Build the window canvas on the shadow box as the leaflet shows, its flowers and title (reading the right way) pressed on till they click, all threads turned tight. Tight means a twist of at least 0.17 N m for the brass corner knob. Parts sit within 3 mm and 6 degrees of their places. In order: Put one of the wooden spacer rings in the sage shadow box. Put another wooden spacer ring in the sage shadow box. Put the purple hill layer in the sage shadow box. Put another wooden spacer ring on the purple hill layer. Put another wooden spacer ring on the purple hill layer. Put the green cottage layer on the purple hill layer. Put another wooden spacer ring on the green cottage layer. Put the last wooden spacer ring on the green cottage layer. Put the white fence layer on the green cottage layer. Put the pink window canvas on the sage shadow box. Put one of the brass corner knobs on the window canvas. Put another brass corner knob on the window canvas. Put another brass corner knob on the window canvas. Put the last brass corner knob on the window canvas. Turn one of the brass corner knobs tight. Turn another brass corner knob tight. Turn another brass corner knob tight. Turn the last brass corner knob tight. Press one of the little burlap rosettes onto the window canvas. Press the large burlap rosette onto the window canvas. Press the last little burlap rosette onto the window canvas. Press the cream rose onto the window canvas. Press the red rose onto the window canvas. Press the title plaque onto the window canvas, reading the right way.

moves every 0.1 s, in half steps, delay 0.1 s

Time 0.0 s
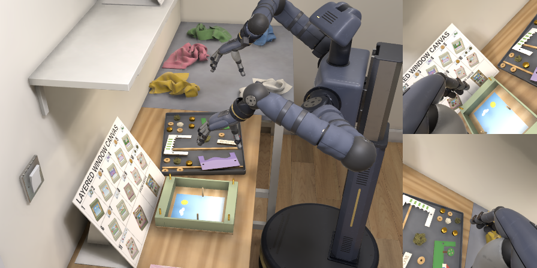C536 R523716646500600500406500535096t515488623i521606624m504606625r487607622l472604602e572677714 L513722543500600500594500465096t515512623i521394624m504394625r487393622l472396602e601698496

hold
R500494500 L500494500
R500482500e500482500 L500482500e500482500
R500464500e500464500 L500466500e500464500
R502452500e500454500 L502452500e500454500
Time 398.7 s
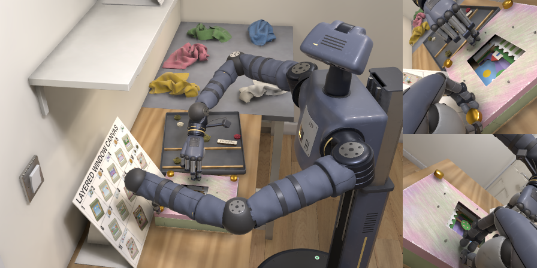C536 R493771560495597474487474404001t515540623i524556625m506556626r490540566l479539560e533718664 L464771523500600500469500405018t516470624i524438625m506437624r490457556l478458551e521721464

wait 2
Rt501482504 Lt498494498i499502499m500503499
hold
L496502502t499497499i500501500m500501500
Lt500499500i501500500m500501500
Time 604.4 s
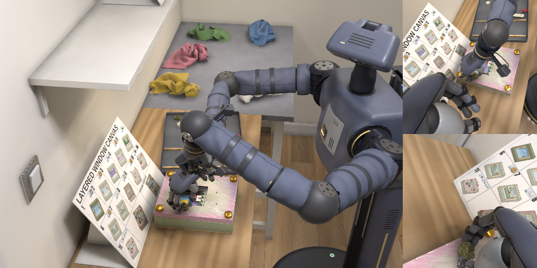C536 R484770523500600500413500451022t515528624i524564625m506566625r490543556l478542551e521712614 L503706485538592491556470423004t515463625i524444625m506444625r490460567l478461560e561683435

R500502500
hold
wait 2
Rt501505499i499497499m500498499
R500500500t499500500i500499500m500499500
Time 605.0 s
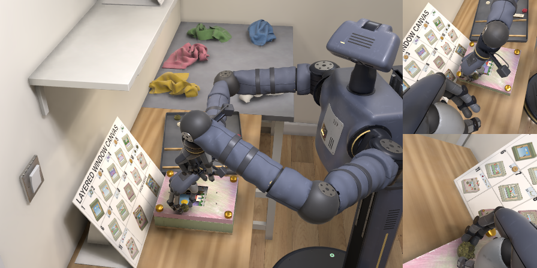C536 R484770523500600500413500451022t515528624i524564625m506566625r490543556l478542551e520711614 L503705485538592491556470423004t515463625i524444625m506444625r490460567l478461560e561683435

Rt500499500i500502500m500502500
Rt500498500i500503500m500503500
Rt500497500i500504500m500504500
Rt500497500i500504500
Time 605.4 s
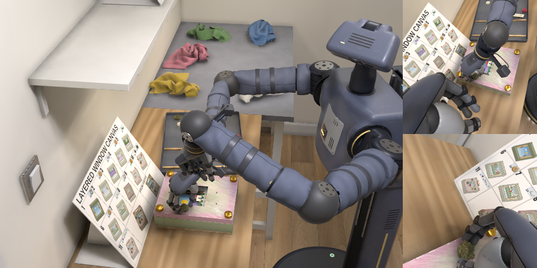C536 R484770523500600500413500451026t515526624i524566625m506568625r490543556l478542551e520711614 L503706485538592491556470423004t515463625i524444625m506444625r490460567l478461560e561683435

Ri500504500r500498503l500498502
Rt500498500r500499503l501498503
Rr500498506l501498506
hold
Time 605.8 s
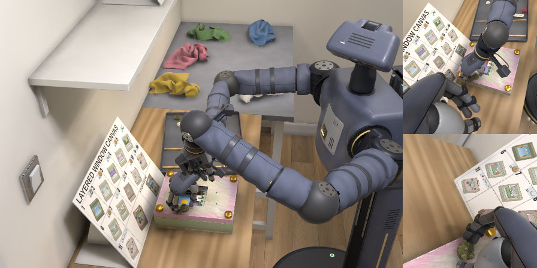C536 R484770523500600500413500451033t515523624i524571625m506571625r490542558l478540553e520711614 L503706485538592491556470423004t515463625i524444625m506444625r490460567l478461560e561683435

R500496500
R500488500r500500502l500500502
R502478500r500500502l500500502
R502470500r500500502
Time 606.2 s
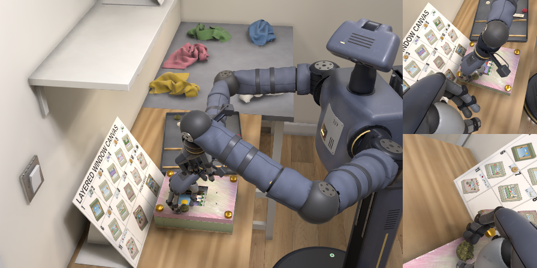C536 R484769523500600500413500451034t515522624i524571625m506571625r490541563l479539558e520711614 L503706485538592491556470423004t515463625i524444625m506444625r490460567l478461560e561683435

R506474504r500500502
R513488511
R521498516r500499501
R523500516
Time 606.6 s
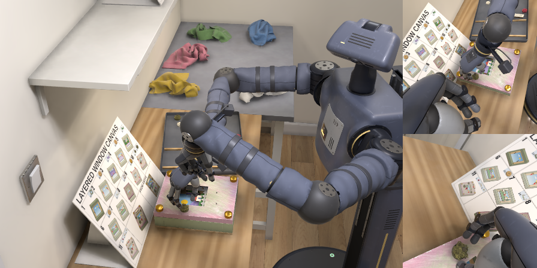C536 R485765524500600500413500451034t515522624i524571625m506571625r490541565l479539559e520709616 L503706485538592491556470423004t515463625i524444625m506444625r490460567l478461560e561683435

R519502511
R510508505
R502512500
R500514500
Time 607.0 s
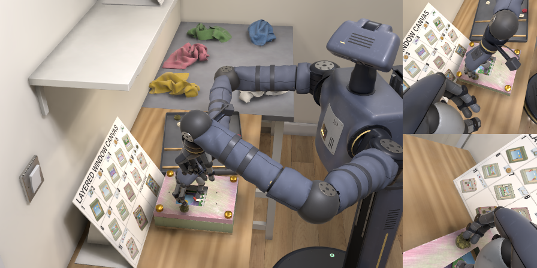C536 R489765526500600500413500451034t515522624i524571625m506571625r490540566l479539559e521709618 L503705485538592491556470423004t515463625i524444625m506444625r490460567l478461560e561683435

R500514500
R502516500
R502520500i499499500m501502501
R502524500
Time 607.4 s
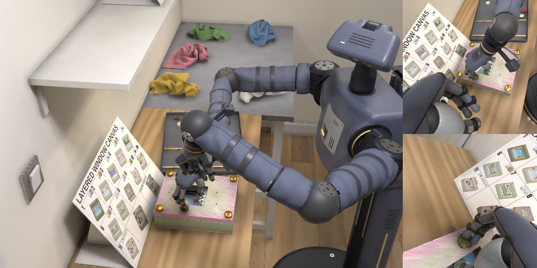C536 R489767526499600500413499451034t515522624i525573625m506569624r490540566l479539559e521711618 L503705485537592491556470423004t515463625i524444625m506444625r490460567l478461560e561683435

R502524502m501504502
R502522502
Ri497496500m502506503
Rm502507503
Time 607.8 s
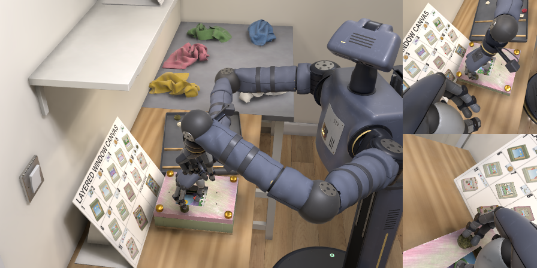C536 R489768526498600499413498451033t515522624i525573626m505568624r490540566l479539559e521711619 L503705485537592491556470423004t515463625i524444625m506444625r490460567l478461560e561683435

hold
R502522500i497495499m503508503
R502526500i496494499m503509504
hold
Ri496494499m504511504
R502528500
Ri496493498m504512504
Ri495493498m505513504
R502518500t500492500i495501499m505523503
R502504500t500491500i494503499m506527503e498488498
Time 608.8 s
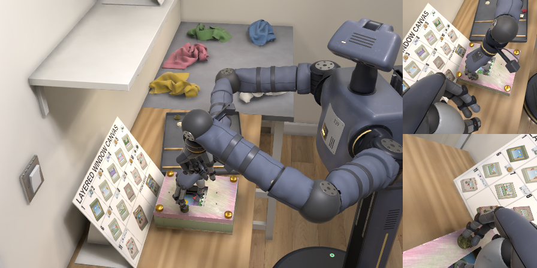C536 R489768526497600499413497451034t515522624i525574625m505568624r490540566l479539559e521712619 L503705485537592491556470423004t515463625i524444625m506444625r490460567l478461560e561683435

R500488500i494503499m506528503
R498472496i495501499m506526502
R501472508i499501500m500504499
R504476532500496500500i503502501m496488499
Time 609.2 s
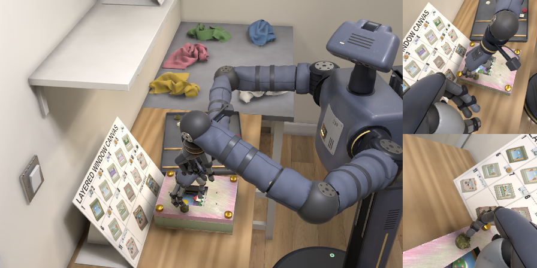C536 R489764526500600500413500451058t514514624i519578624m511596627r490540566l479539559e521709619 L502706485538592491556470423004t515463625i524444625m506444625r490460567l478461560e561683435

R507490567500492500500i504502501m496486499
R509506599500490498500i504501500m497490499
R511516619500490498500i502500500e543500618
R511518625500488500500e555494620
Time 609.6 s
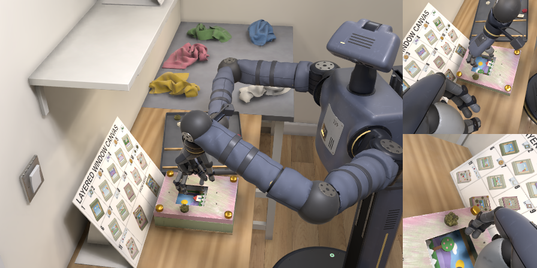C536 R491763542500600500416500446053t515513624i523580625m506581625r490540566l479539559e524708632 L503705485538592491556470423004t515463625i524444625m506444625r490460567l478461560e561683435

R513516625500488500500e566496615
R513516625500488500500e574496608
R513518625500488498500
R513518625500486498500
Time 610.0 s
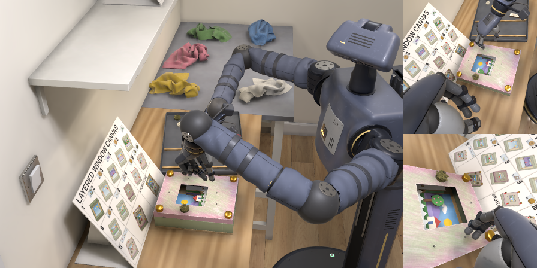C536 R493767569499600500421499439052t515513624i524580625m506580625r490540566l479539559e538707656 L503706485538592491556470423004t515463625i524444625m506444625r490460567l478461560e561683435

R511518625500486500500
R511518625500488500500
R511518625502488498500
R513518625502488498500
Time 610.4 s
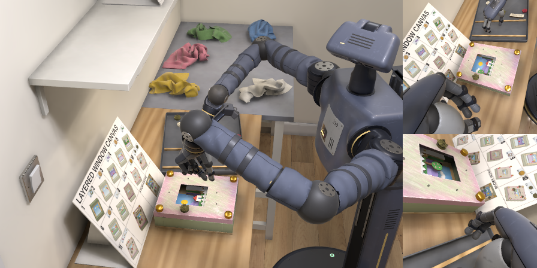C536 R496771595500600500427499432052t515513624i524580625m506580625r490540566l479539559e558706674 L503705485538592491556470423004t515463625i524444625m506444625r490460567l478461560e561683436

R513518623500488500500
R511516625500488500500
R511516621500488500500
R510516613500488500500
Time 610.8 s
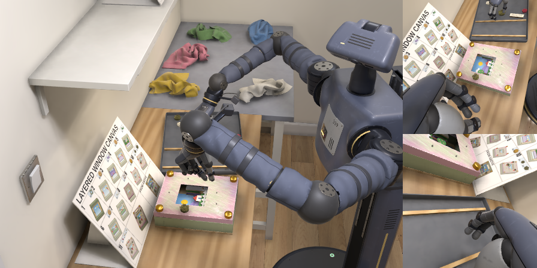C536 R499774622500600500433500426052t515513624i524580625m506580625r490540566l479539559e576705682 L503705485538592491556470423004t515463625i524444625m506444625r490460567l478461560e561683436

R509516593502488500500
R505514567502492500500
R503522538
R501532516500498500500
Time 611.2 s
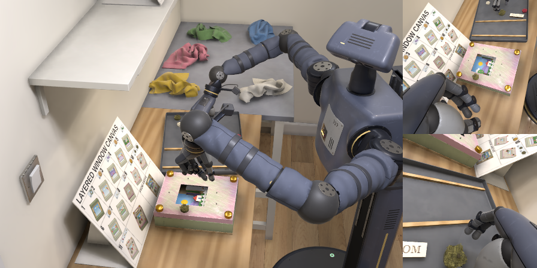C536 R501778640500600500438500422052t515513624i524580625m506580625r490540566l479539559e584705685 L503705485538592491556470423004t515463625i524444625m506444625r490460567l478461560e561683436

R502532502
hold
R500504500
hold
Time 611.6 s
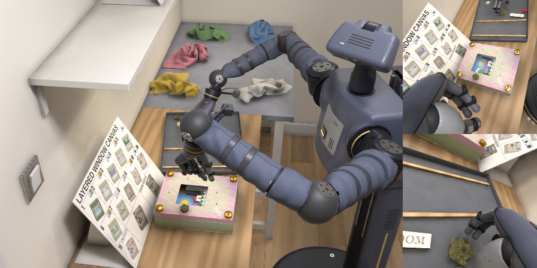C536 R501783641500600500438500421052t515513624i524580625m506580625r490540566l479539559e583705684 L503705485538592491556470423004t515463625i524444625m506444625r490460567l478461560e561683436

hold
R502502496
R503506492
R502514494
R502522498
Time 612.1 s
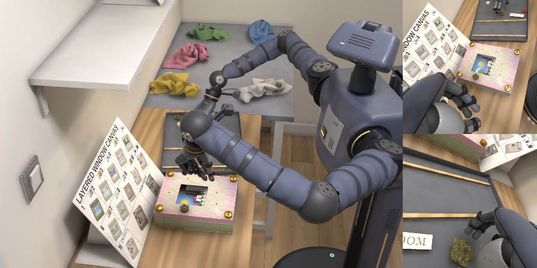C536 R501784640500600500438500421052t515513624i524580625m506580625r490540566l479539559e583705684 L503705485538592491556470423004t515463625i524444625m506444625r490460567l478461560e561683436

R500520502
R500512500
hold
hold
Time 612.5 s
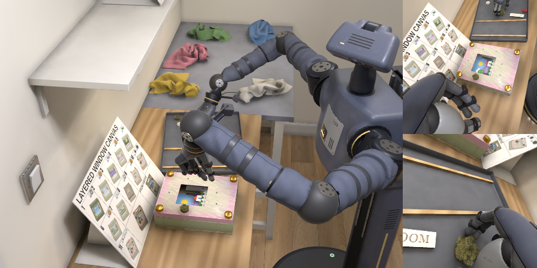C536 R501787640500600500438500421052t515513624i524580625m506580625r490540566l479539559e582706684 L503705485538592491556470423004t515463625i524444625m506444625r490460567l478461560e561683436

hold
Rt500508500i500492500m500492500
Rt501502500i500499500m500499500
Rt501506500i500497500m500497500r500500499l500500499
Rt500504500i500495500m500495500r500500501l500500501
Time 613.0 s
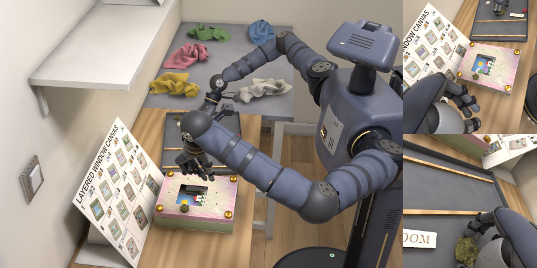C536 R501787640500600500438500421045t515517624i524577625m506577625r490540566l479539559e582706684 L503705485538592491556470423004t515463625i524444625m506444625r490460567l478461560e561683436

Rt500504500i500495500m500495500r500500501l500500501
Rt500504500i500495500m500495500
Rt500502500i499500500m500499500
Rt500507499i500498500m500498499r500500498l501500498
Rt501511498i500496499m500496498r500500497
Rt501512498i500495499m500495498r500500497l501500497
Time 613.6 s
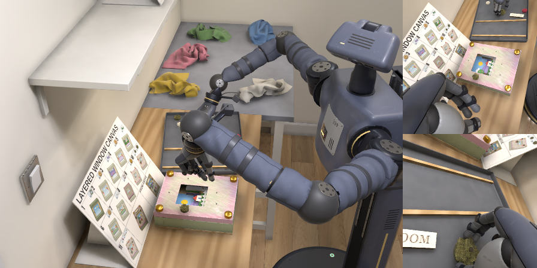C536 R501787640500600500438500421039t515520625i523573625m506574626r490540566l479539560e582706684 L503705485538592491556470423004t515463625i524444625m506444625r490460567l478461560e561683436

Rt501512498i499494499m500493499r500500497l501500497
R500500500m500493499r500500497
Rr500500497l500500498
Rr500500497l500500498
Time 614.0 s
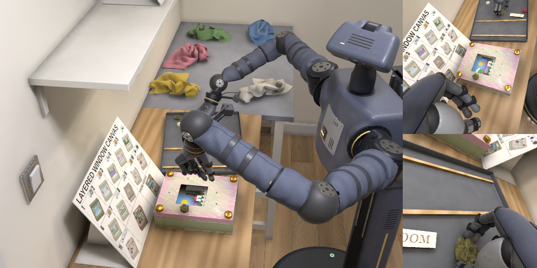C536 R501787640500600500438500421037t515521624i524572625m506573625r490540562l479539556e582706684 L503705485538592491556470423004t515463625i524444625m506444625r490460567l478461560e561683436

hold
R500494500r500501497l500501498
R500482500
R500474496
R501472490r500501498l500501498
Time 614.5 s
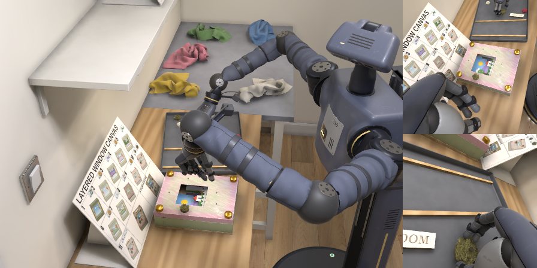C536 R501785640500600500438500421037t515521624i524572625m506573625r490540558l479540553e582706684 L503706485538592491556470423004t515463625i524444625m506444625r490460567l478461560e561683436

R502474470
R506478440500500498500
R509482412t500512498r499502499l500501499e474498496
R510480388e463498491
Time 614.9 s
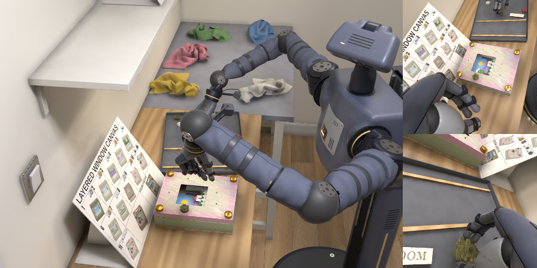C536 R502780633500600500438500421037t515521624i524572625m506573625r490541556l478541551e582705684 L503705485538592491556470423004t515463625i524444625m506444625r490460567l478461560e561683436

R509474374e449498486
R511474372
R511474372
R514474371
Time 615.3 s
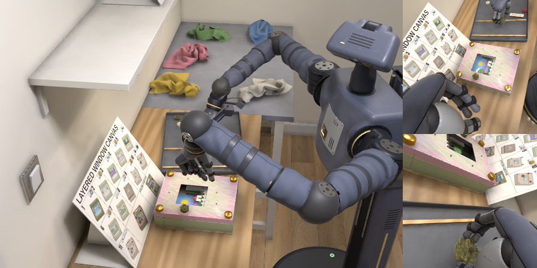C536 R504775608500600500438501421037t515521624i524572625m506573626r490543556l478542550e572705681 L503706485538592491556470423004t515463625i524444625m506444625r490460567l478461560e561683435

R512474371
R511474372
R511474372e407500429
R512474371e406496417
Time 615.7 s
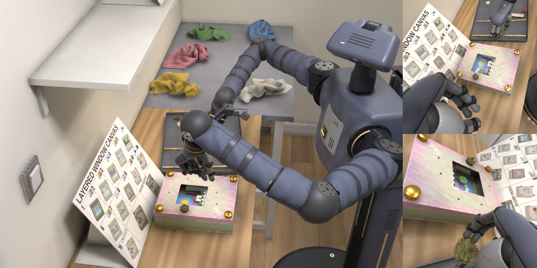C536 R506770581500600500438501421037t515521624i524572625m506573626r490543556l478542550e554707671 L503705485538592491556470423004t515463625i524444625m506444625r490460567l478461560e561683435

R512474371
R511474372
R511476374
R511476378e436492387
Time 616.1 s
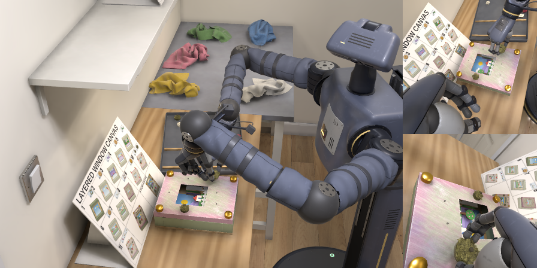C536 R508764553501600500438501421037t515521624i524572625m506573626r490543556l478542550e535706652 L503706485538592491556470423004t515463625i524444625m506444625r490460567l478461560e561683435

R512478395 Le502496500
R508482420
R506488452
R503496482
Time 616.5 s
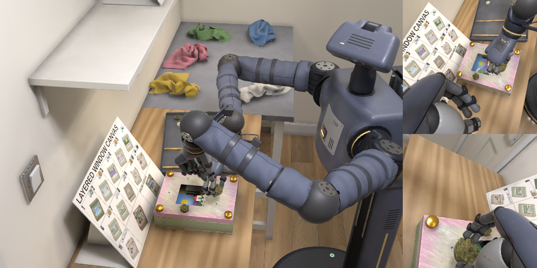C536 R510760531501600501438501421037t515521624i524572625m506573626r490543556l478542550e524704631 L503705485538592491556470423004t515463625i524444625m506444625r490460567l478461560e561682436

hold
hold
hold
R500512500
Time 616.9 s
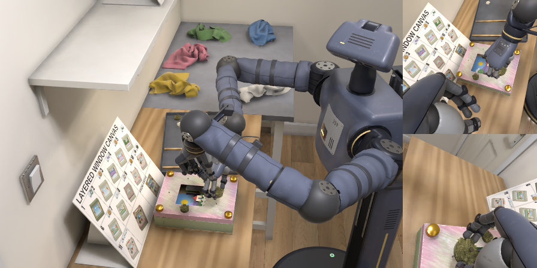C536 R510759529500600500438500422037t515521624i524572625m506573626r490543556l478542550e523704629 L503705485538592491556470423004t515463625i524444625m506444625r490460567l478461560e561682435

R500522500
R500528502
R500526502
R500526502
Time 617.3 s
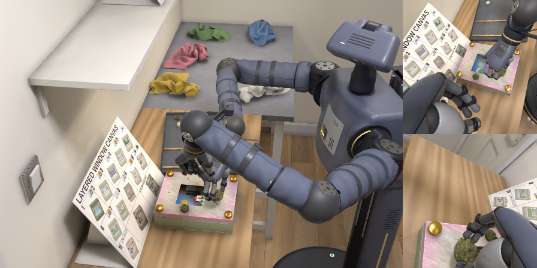C536 R510763529501600500438500421037t515521624i524572625m506573626r490543556l478542550e523707629 L503705485538592491556470423004t515463625i524444625m506444625r490460567l478461560e561682435

R500526500
R500520500
R500514500
R500510500
